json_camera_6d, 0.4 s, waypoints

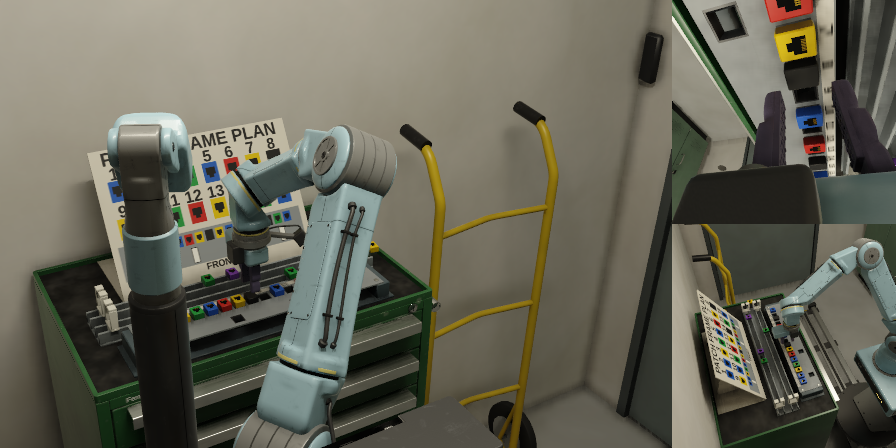R -151 111 1530, 0 89 46, -49 -40 77, 33. Base. Camera 886, 1 -89 -46
{"arm": {"position": [-0.151, 0.111, 1.530], "rotation": [-0.869, 0.224, -0.441, -0.495, -0.397, 0.773], "gripper": 0.033}, "base": [0.000, 0.000, 0.000]}

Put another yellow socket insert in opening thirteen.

{"arm": {"position": [-0.151, 0.111, 1.530], "rotation": [-0.869, 0.224, -0.441, -0.495, -0.397, 0.773], "gripper": 0.033}, "base": [0.000, -0.026, 0.000]}
